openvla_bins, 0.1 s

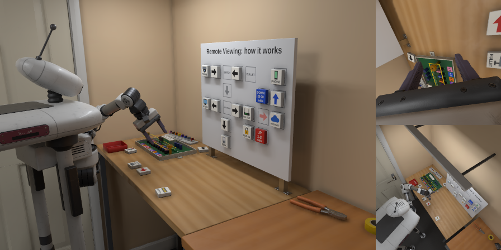R -135 51 1437, 48 76 44, -72 63 -30, 68. Base. Camera 523, -3 -97 -23

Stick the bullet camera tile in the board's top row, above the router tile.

114 137 130 121 125 140 157 128 128 128
